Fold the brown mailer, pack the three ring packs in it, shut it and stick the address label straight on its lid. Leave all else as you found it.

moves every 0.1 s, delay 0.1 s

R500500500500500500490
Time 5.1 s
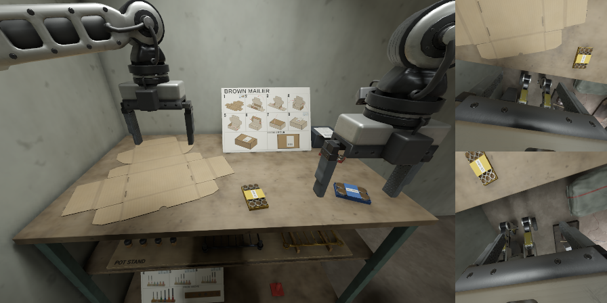C530 R554551304500600500600500500110e615507267 L464545338500600500600500500110e413502289 E500530

R492507511500499500500
R481519528500497500485
R473527540500495500500
R470529543500494500495
R470529543500495500500e466504535
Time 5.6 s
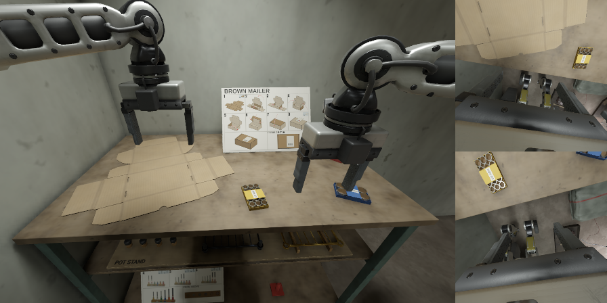C530 R544561319500600499600500506085e605508280 L464545338500600500600500500110e413502289 E500530

R470529543501495500500e464506533
R470529544501495500500e463511531
R471529544501495500500e461515529
R471529543501495501500e459518527
R470528543501495501500
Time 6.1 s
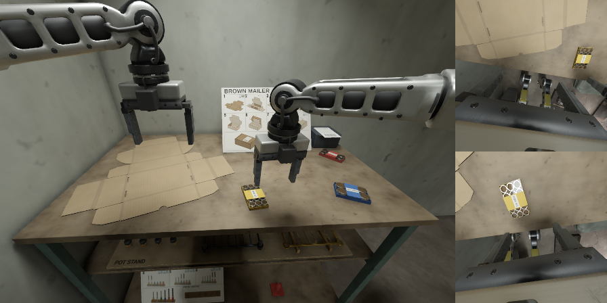C530 R530575339500600499599500514085e588512294 L464545338500600500600500500110e413502289 E500530

R478521532501496500500
R490509515
hold
R500500500
hold
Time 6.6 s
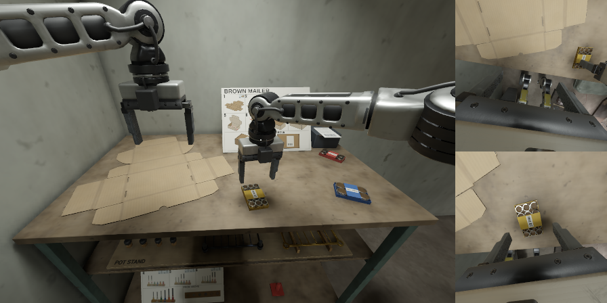C530 R523582350500600500598500518085e575519301 L464545338500600500600500500110e413502289 E500530

R499509499
R498522497
R498529496
R498528498
R499525499
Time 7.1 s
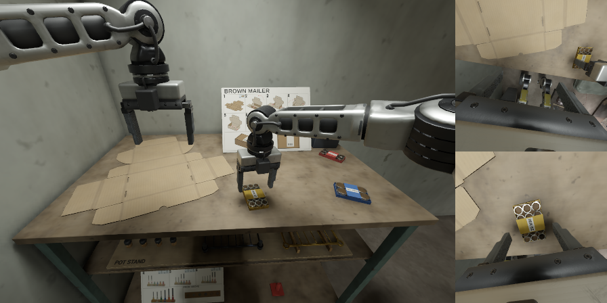C530 R522592349500600500598500518085e575524302 L464545338500600500600500500110e413502289 E500530

R499523499
R500516500
R500507500
hold
R500500500500500500471
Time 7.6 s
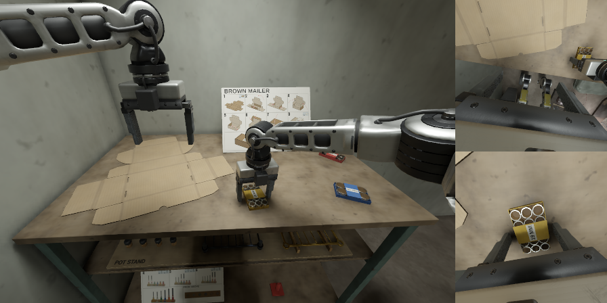C530 R522599349500600500598500518085e575527302 L464545338500600500600500500110e413502289 E500530

hold
hold
hold
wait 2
R500474500
R501450500e503474495
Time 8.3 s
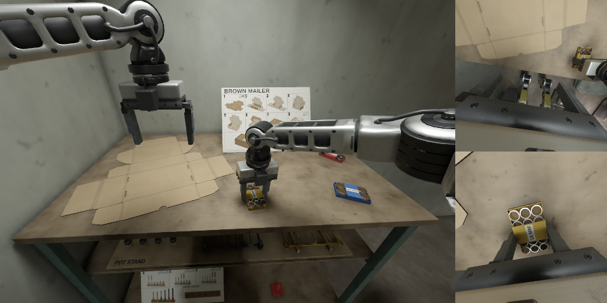C530 R522599349500600500598500518058e574527303 L464545338500600500600500500110e413502289 E500530

R507442499500506500500e507469492
R516453496500513500500e513474490
R529473494500524500500
R540492491500533500500
R545502490500538500500
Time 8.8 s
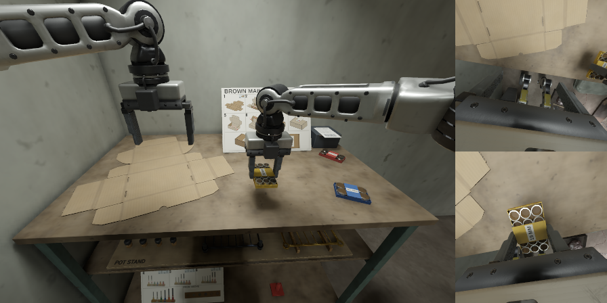C530 R529576347500600500600500499058e581515298 L464545338500600500600500500110e413502289 E500530

R546503490500539501500
R546503490499539500500
R546502490499539500500e530497478
R545502490500539500500
R545502490500539500500
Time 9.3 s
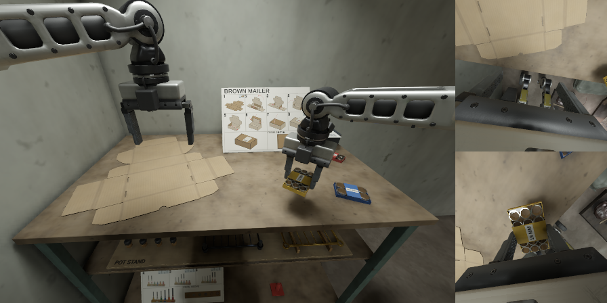C530 R553578342500600500574500433058e600514287 L464545338500600500600500500110e413502289 E500530

R546502490500538500500
R545502490500538500500
R545502490500539499500
R545502490500539499500e519502476
R546502490500538500500e517502476
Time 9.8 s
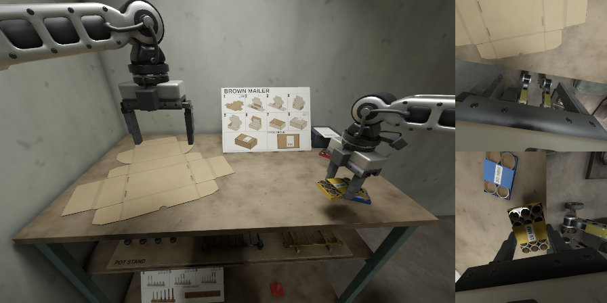C530 R578579336500600500511500401058e614516274 L464545338500600500600500500110e413502289 E500530

R543502491500536500500
R526501494499523500500
R509500498
R500499500
hold
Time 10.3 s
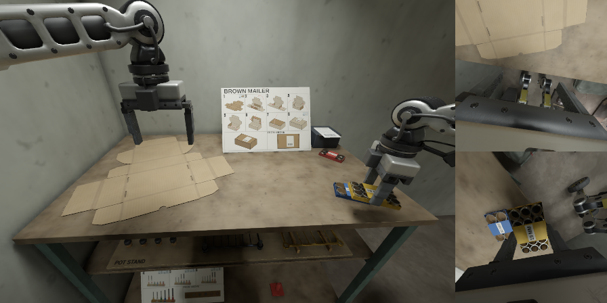C530 R595580333499600500462499407058e620518265 L464545338500600500600500500110e413502289 E500530

R500500503
R506505522
R513511541500498500500
R515516547
R513517543501498500500
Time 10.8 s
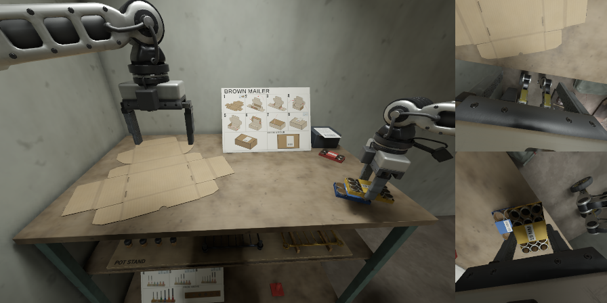C530 R597583341500600499464499407058e616518272 L464545338500600500600500500110e413502289 E500530

R509518530
R505519516
R502519506
R501517501500500499527
R500510500
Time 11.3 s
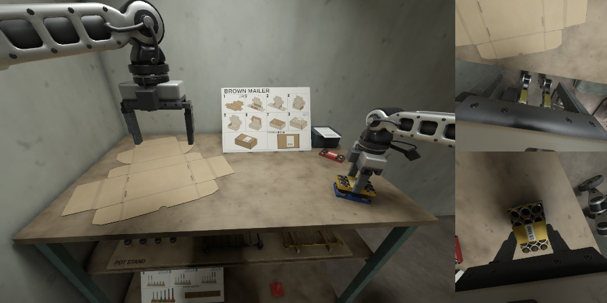C530 R602593355499600500465500406058e607525284 L464545338500600500600500500110e413502289 E500530

R500503500500500500500
hold
hold
hold
R500474500
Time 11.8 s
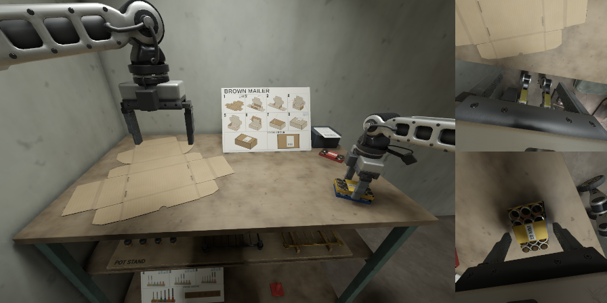C530 R602595355500600500465500406085e607526285 L464545338500600500600500500110e413502289 E500530

R498448499500498500488e500477494
R486444495502487500500e502473490
R472457491503475500480
R463469488504467499500
R457475486504462499484
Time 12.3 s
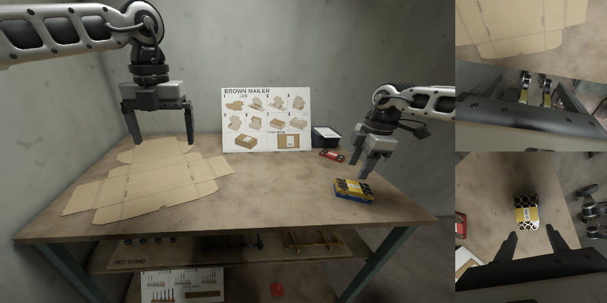C530 R596574353500600503483502401057e608516281 L464545338500600500600500500110e413502289 E500530

R455478484504460498500
R454479485505459498489
R454479485505459497500e497487497
R454478485505460496500
R454478485505460496500
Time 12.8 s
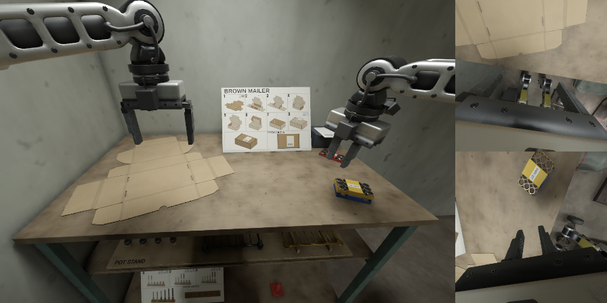C530 R572562345499599511555510417030e609510277 L464545338500600500600500500110e413502289 E500530

R455479485505460495500
R455479485505460494500
R455478485505460494500e484485506
R455478485505460493500
R458480486505463493500
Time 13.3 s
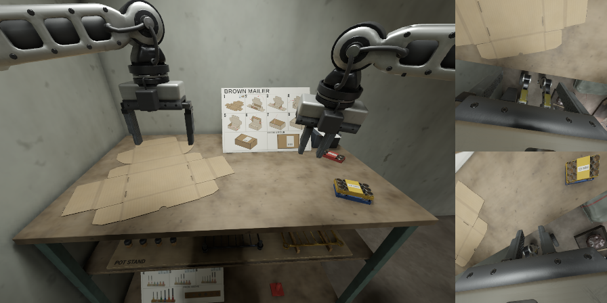C530 R547550337498598520597507478030e603503279 L464545338500600500600500500110e413502289 E500530

R473488491503477495500
hold
hold
hold
hold
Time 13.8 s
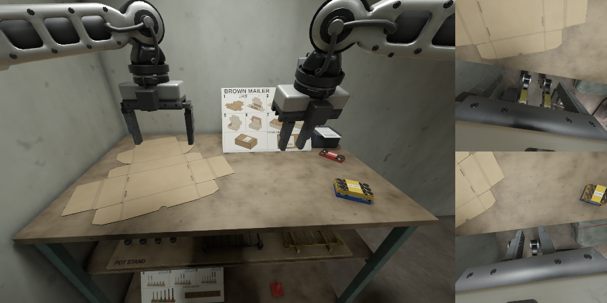C530 R535545333497597524599500514030e598500281 L464545338500600500600500500110e413502289 E500530

hold
B500500496
B500500486
B500500471
L501500500 B500500457
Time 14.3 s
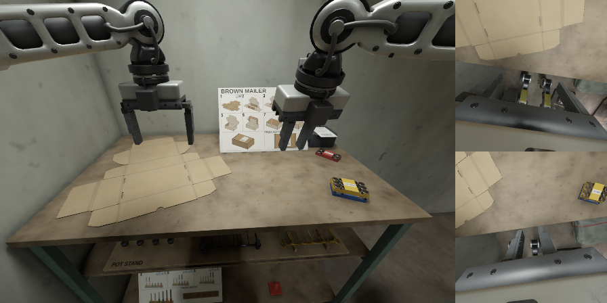C530 R536545333497597524599500513030e598500281 L464545338500600500600500500110e413502289 E500530

R501500500 L502500500 B500500445
R501500499 B500500435
R501500499 B500500430
L501500500 B500500428
R500500500 B500500430
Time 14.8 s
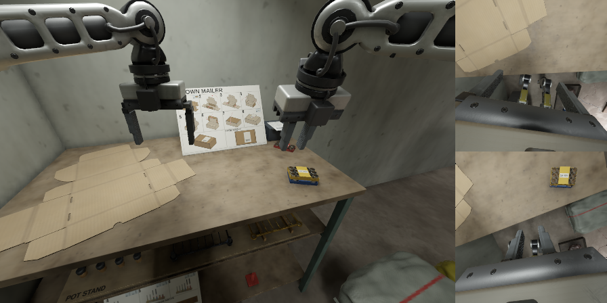C530 R536545333497597524599500513030e596500284 L465545338500600500600500500110e411502287 E500530

B500500435
B500500443
L499500500 B500500455
B500500469
R499500500 B500500484
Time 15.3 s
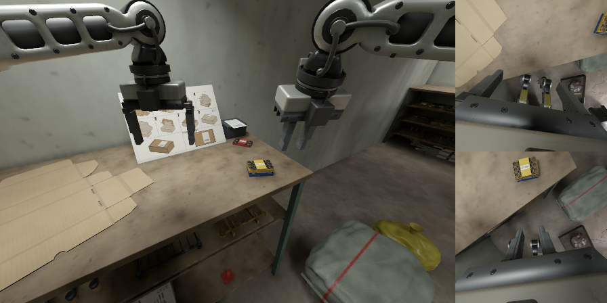C530 R536545333497597524599500513030e597500282 L465545338500600500600500500110e412502288 E500530

R498500501 L498500500 B505500496
B516500501
B531500501
B545500500
B554500499
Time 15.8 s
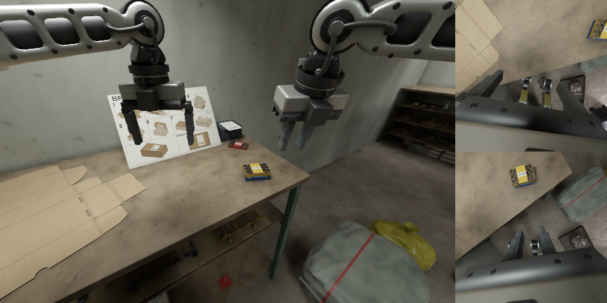C530 R535545333497597524599500513030e598500279 L464545338500600500600500500110e413502287 E500530

B557500499
R500500500 L500500500 B553500500
B545500500
B532500500
B516500500
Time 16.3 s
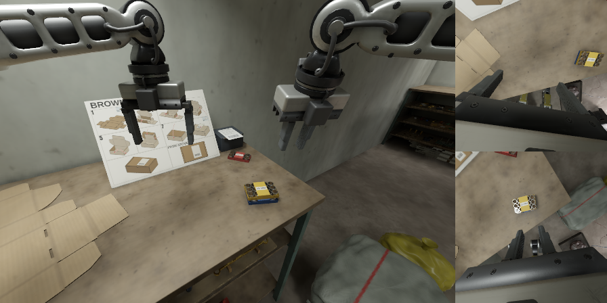C530 R536545333497597524599500513030e598500279 L464545338500600500600500500110e413502287 E500530

B504500503
B498500512
B498500524
B500500536
L499500500 B501500547
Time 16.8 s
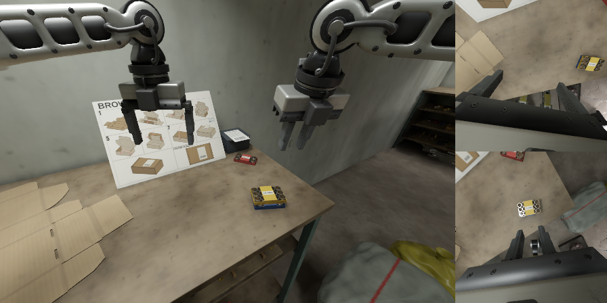C530 R535545333497597524599500513030e598500280 L464545338500600500600500500110e414502290 E500530

R499500500 L499500500 B501500556
B500500564
R499500500 L499500500 B500500570
R499500500500499500500 B500500575
L499500499 B500500578
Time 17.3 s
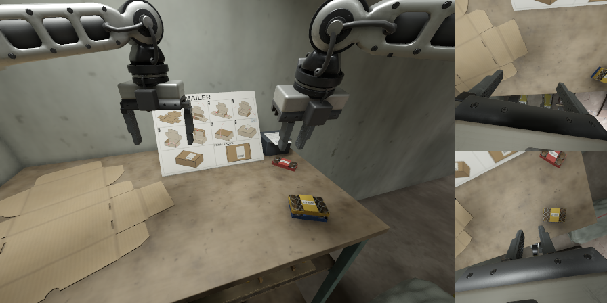C530 R535545333497597524599500513030e599500279 L464545338500600500600500500110e415502292 E500530

B500500578
B500500576
B500500573
B500500567
B500500560
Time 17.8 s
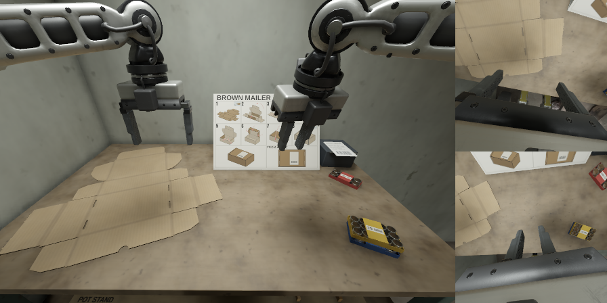C530 R535545333497597524599500514030e599500279 L464545338500600500600500500110e414502291 E500530

L501500500 B500500552
R501500500 B500500542
L501500501 B500500530
B500500518
R501500500 L501500500 B500500507
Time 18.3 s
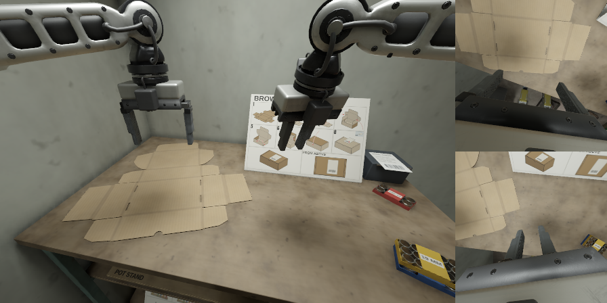C530 R535545333497597524599500514030e598500281 L464545338500600500600500500110e413502290 E500530

R502500500500501500500 L501500500
hold
R500500500
hold
hold
